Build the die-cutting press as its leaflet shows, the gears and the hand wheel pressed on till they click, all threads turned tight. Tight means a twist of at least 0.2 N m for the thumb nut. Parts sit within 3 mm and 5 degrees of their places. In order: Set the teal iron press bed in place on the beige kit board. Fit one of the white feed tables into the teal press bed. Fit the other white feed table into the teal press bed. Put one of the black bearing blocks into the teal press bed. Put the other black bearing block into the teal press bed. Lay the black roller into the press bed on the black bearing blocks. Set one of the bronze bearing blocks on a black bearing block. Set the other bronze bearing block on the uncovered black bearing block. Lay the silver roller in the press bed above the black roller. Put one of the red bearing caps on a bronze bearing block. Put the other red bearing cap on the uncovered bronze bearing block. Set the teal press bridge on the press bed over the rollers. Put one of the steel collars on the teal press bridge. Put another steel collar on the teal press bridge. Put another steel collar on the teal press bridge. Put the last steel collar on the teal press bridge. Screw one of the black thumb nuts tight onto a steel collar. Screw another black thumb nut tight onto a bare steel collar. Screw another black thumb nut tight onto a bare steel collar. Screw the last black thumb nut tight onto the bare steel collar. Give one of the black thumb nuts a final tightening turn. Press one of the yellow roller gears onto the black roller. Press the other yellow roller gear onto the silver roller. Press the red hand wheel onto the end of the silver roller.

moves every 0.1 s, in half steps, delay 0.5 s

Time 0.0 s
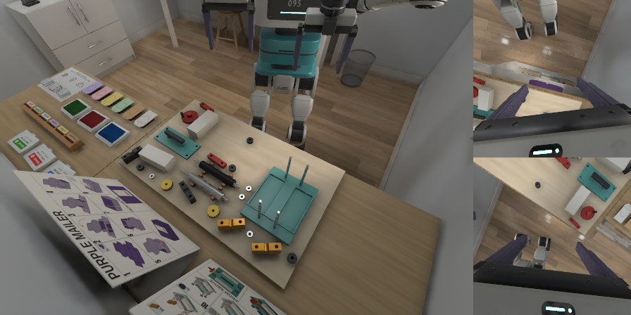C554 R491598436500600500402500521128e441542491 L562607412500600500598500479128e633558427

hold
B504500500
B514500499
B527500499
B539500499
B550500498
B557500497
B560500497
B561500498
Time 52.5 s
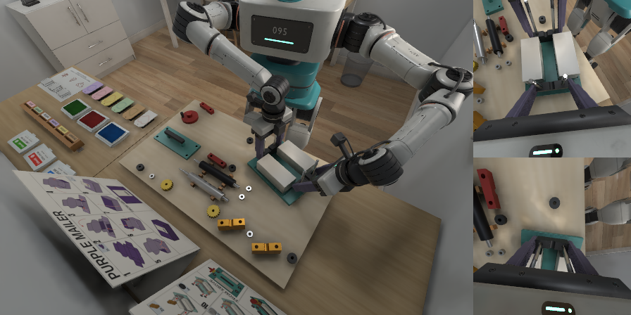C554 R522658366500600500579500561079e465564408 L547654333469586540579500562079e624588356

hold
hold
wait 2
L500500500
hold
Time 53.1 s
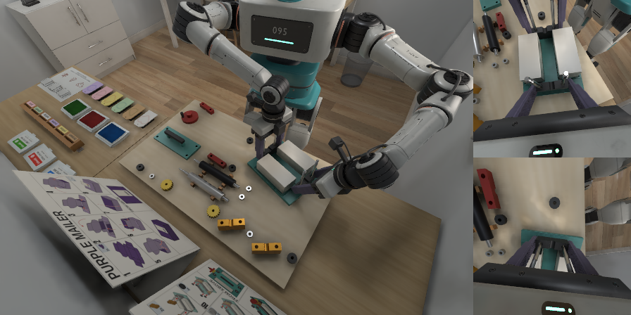C554 R522658366500600500579500561079e465564408 L547656333469586540579500562079e624589356

hold
R500488500 L500486500e502490501
R500464500 L500462500e501476498
R494434503 L500430500
R482406508 L500400500
R462400518500488500466e463446537 L498378499
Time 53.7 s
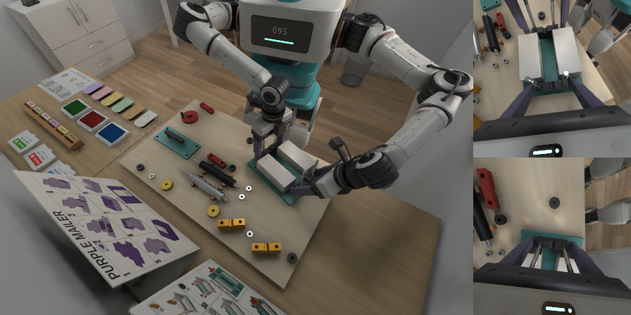C554 R522658366500600500579500561094e465564408 L547656333469586540579500562094e624589356

R441418527502468501500e446458543 L495372502
R424440533502450501500 L481390505503492495500
R414462539502442501500 L458422509504480489500
R409476540502440501500 L446458511506464481460
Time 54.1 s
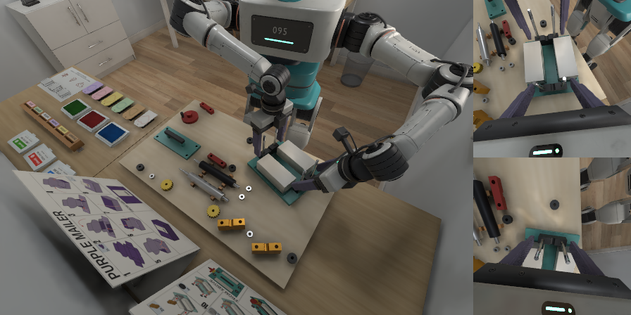C554 R521647366500600499579500561094e464560410 L547645333469586540579500562094e624585356

R406482541502438501500 L447486509509452475460
R406484541502438501500 L452506508509444475460
R406484541502438501500e433512566 L454516509509442475460e475480500
R409484540501438503500e442512566 L456518510509442475480
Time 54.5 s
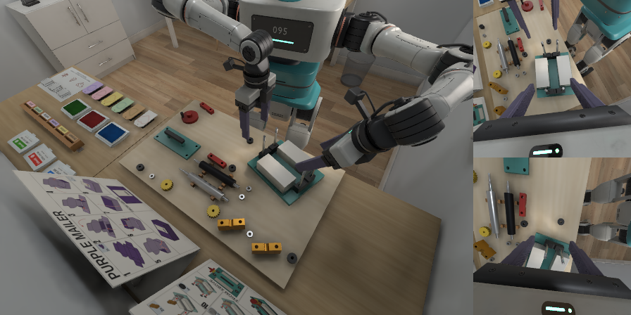C554 R507631372500600499559500580079e452551419 L544620333469587539576498565094e622575356

R412484538501442503500e449516566 L455520507508440477500
R427486532502450501500e462514556 L455522507507440479500
R448490524502464501500e473514540 L457522508507440479500
R470494513502480501500e487508520 L457522508506440481500
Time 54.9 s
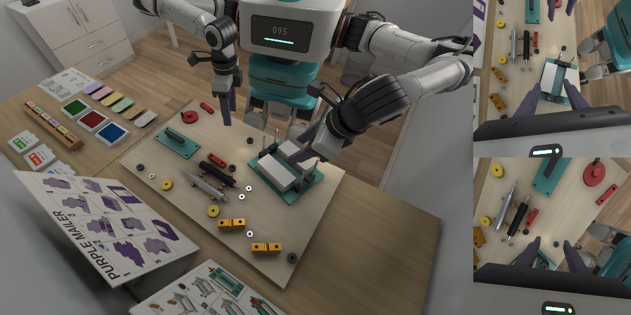C554 R486626382501600499516500599060e434554433 L533617336472590533545482588053e614570355

R488500505502492501500 L458522506506440481500
L458522506505438482500
R500500500 L455522507503438483500
L454520509504438484500
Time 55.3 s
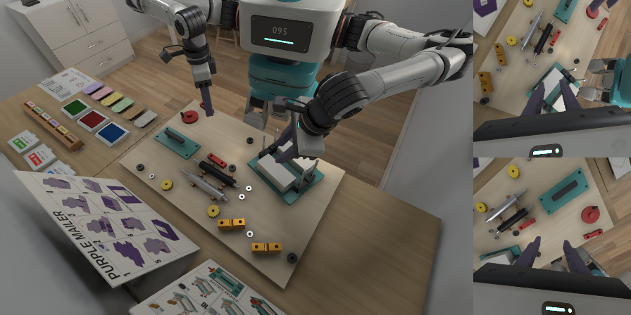C554 R469623390501600499476501597060e422557448 L523622337475593527498472596040e607566355

L455520507504436484500
L457520508503436486500
L457520508502438488500
L457520508501438489500e450482516
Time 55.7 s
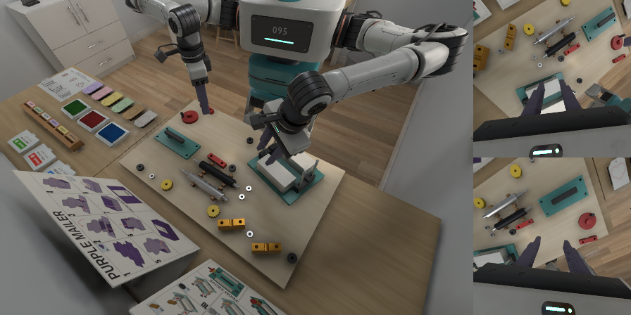C554 R466623391500600500470500595060e420558451 L513627339478596519451472583040e599562355

L457522508500436491500
L455520507500436491500
L455520507500436491500
L455520507499436493500
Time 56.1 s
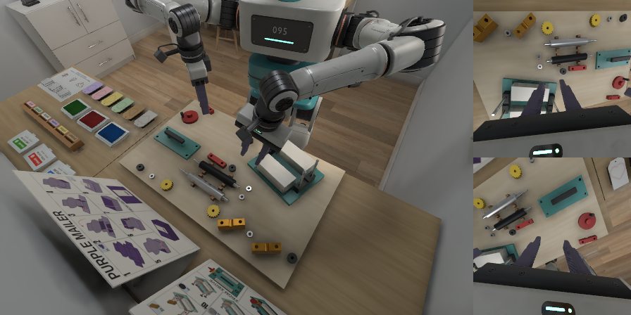C554 R466623391500600500470500595060e421558451 L503631341482598513416478549040e588559356

L457522508498436495500
L457522508497436496500
L457520508497436496500
L457520508497438498500
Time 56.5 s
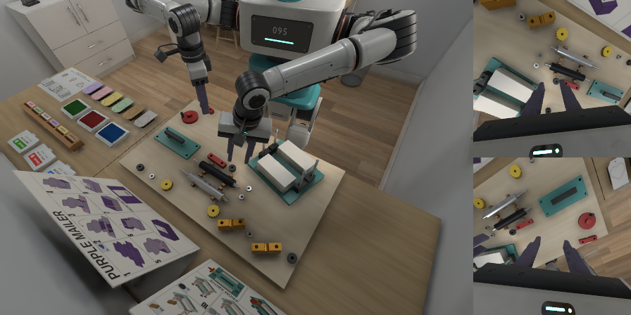C554 R466623391500600500470500595060e421558451 L493636343485599505401485504040e576557360

L459520507496440500500
L465516506497448501500e461520517
L475510504499462502500e473522508
L486506501499478502500e487516502
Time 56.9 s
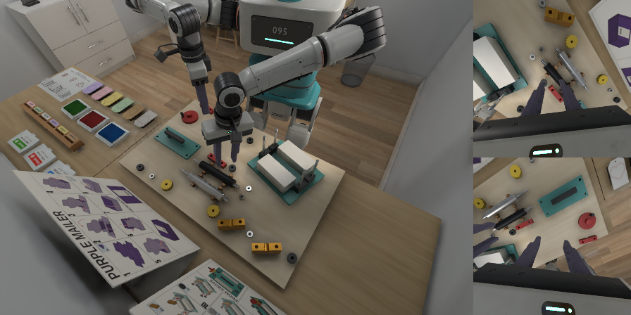C554 R466623391500600500470500595060e421558451 L484641344489599498411489457040e563557365

L495504502
hold
hold
hold
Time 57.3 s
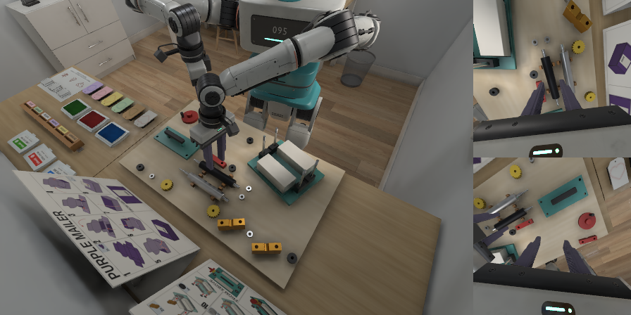C554 R466623391500600500470500595060e421558451 L475644346492599492436488424040e552560371

hold
L501518498499500497497
L504538497
L503558499e498538487
L501566498e501544487
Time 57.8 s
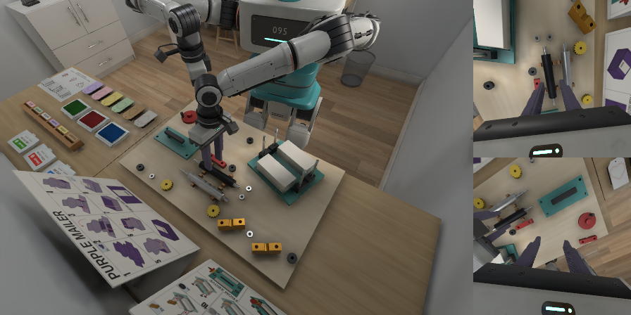C554 R466623391500600500470500595060e421558451 L474645346492599491441488420040e551562371

L500556500
L500536500
L500516500
L500504500
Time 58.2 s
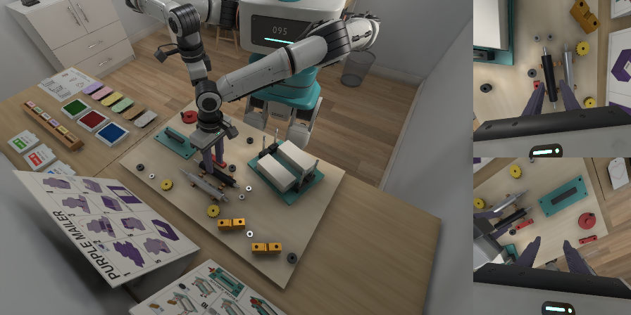C554 R466623391500600500470500595060e421558451 L475651346493599490441488420037e550564371

hold
L500500500500498500463
hold
L500500500500500500500
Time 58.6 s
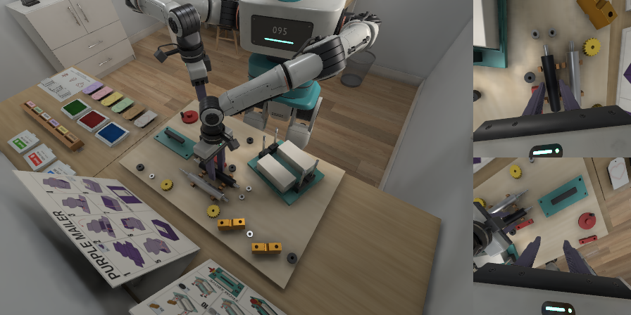C554 R466623391500600500470500595060e421558451 L475661346493599490441488420037e549571369

hold
hold
hold
L500476500
L506450501500502500500
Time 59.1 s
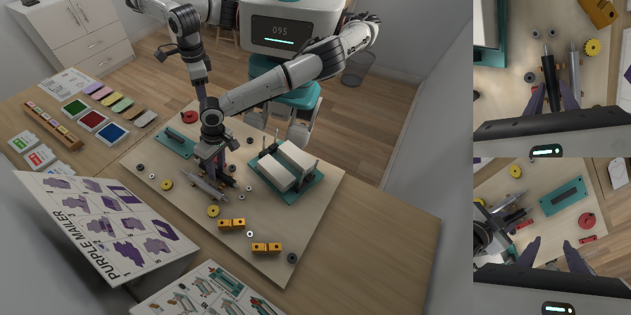C554 R466623391500600500470500595060e421558451 L475661346493599490442488420029e549572369

L530428500503506502500
L560418504508508502500
L576420504511510504500
R503500499500498500464 L580426504511512504500
R512500495500488500500 L582430505511512504500
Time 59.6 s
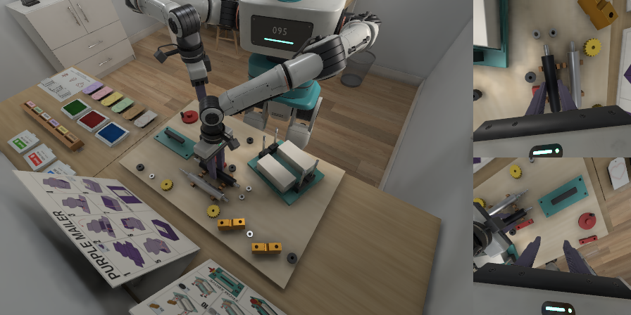C554 R466623391500600500470500595060e421558451 L475659346493599491441488420029e549571369

R525500491499474502500 L581430507512512502500
R543502485499456502500 L579428506514512503500
R555502480500444500500 L582428505513512505500
R559502476500438500500 L582430505510512506500
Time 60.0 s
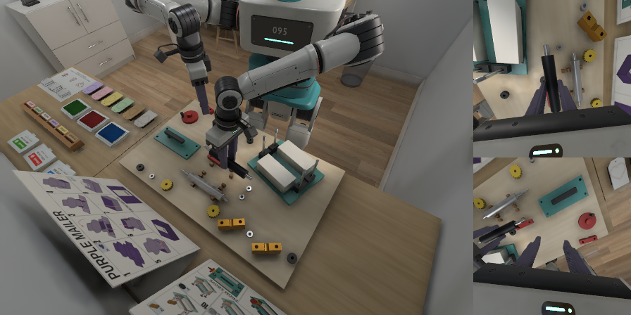C554 R466623391500600500470500595060e421558451 L488644346491600497436492424029e563559364

R562502475500436500500e536498449 L582432505510512506500
R563504478500436500500e537498450 L584436506513512505500
R563502478500436500500e538502453 L587452505511512504500
R562502475501436498500e540506454 L575500505507508504500
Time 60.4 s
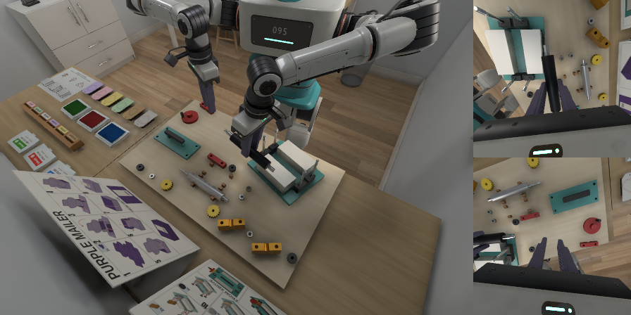C554 R473623388500600500447500585024e423558446 L506629347488599508429497430029e584553360

R562502475501436498500 L557550504505504503500
R562502475498436499500 L531580501
R559504476498436499500 L512588500
R559502476498436499500 L502572501
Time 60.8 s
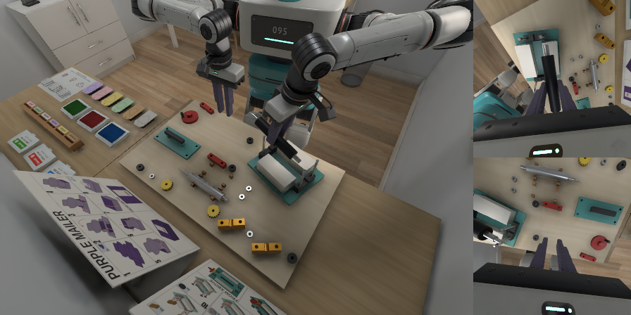C554 R487624382499600500413499550024e430558434 L524617348485597517423500436029e603550360

R561502477500436500500 L500548500
R561502477500438500500 L500526500e495504497
R556502478498442499500 L499512502
R543500485498454499500
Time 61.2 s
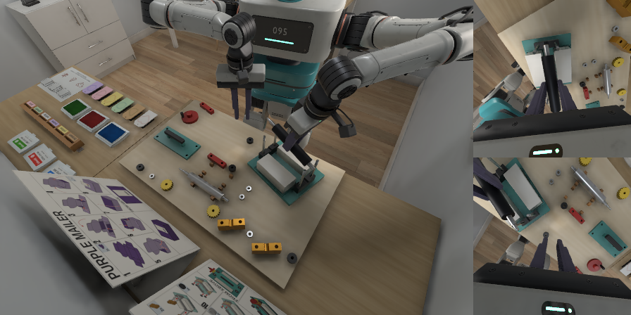C554 R500624377500600500400500502024e440560424 L535629348484597520421500439029e616556360

R528500491498470499500
R513500493498486499500
hold
R499500502500500500500
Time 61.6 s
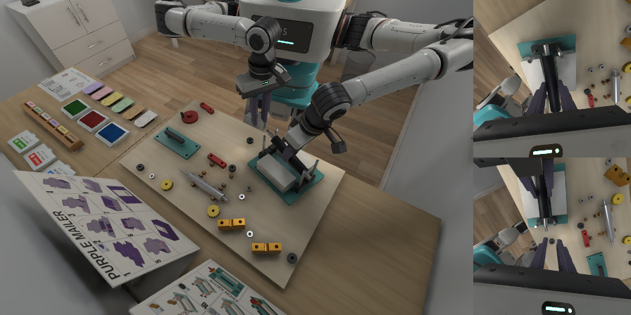C554 R514625371500600501410500456024e451562415 L535640348484597520421500439029e615561358

hold
hold
L503498499
L503502499
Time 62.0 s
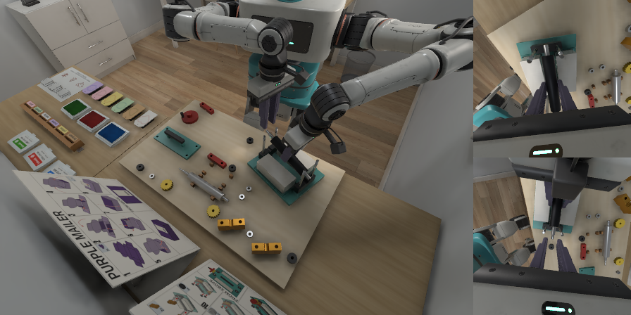C554 R519625369500600500421500439024e457564411 L535641349484597520421500439029e615561358

L503508499
L502512501498500499500
L502514501
L500514500500500500500
L500514500
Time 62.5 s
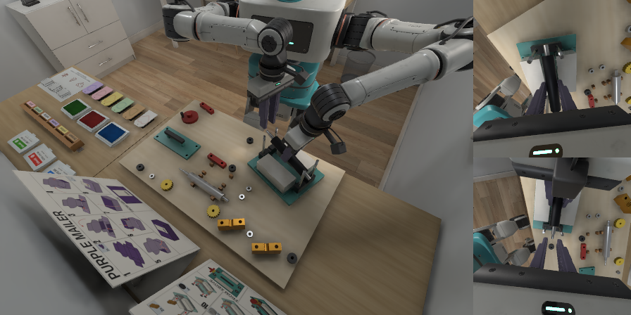C554 R519625369500600500421500439024e457564411 L535641348484597520421500439029e615561358

L500510500
L500504500
hold
hold
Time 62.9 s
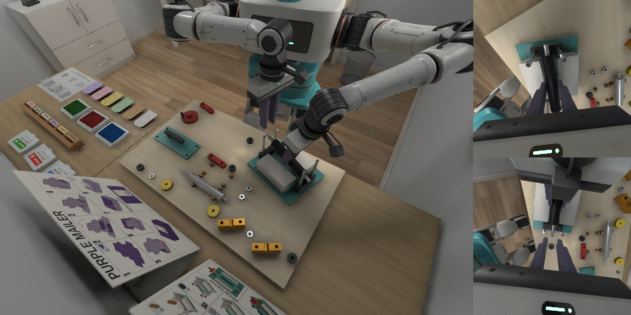C554 R519625369500600500421500439024e457564411 L535645348485597519421500439029e615562357

R499522497
R498544495e495516497
R497562496e493522496
R498566499498498499500
